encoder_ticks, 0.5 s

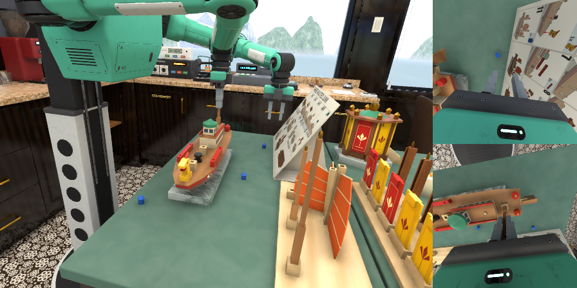R joints 94 -4 -105 105 89 -74 -72, 376 144 1001, 1 0 -100, -3 100 0, 7. L joints 73 49 -87 100 -103 83 -36, 582 264 948, 0 0 -100, 100 3 0, 33. Torso joints 730. Base. Camera 586 -742 1200, -22 91 -36, 97 25 4
3119,2000,852,3248,3061,1205,1224,7,2884,2603,1056,3188,879,2988,1633,33,730,0,0,2048

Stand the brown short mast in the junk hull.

3113,1998,846,3244,3056,1207,1224,19,2884,2603,1056,3188,879,2988,1633,33,730,0,0,2048
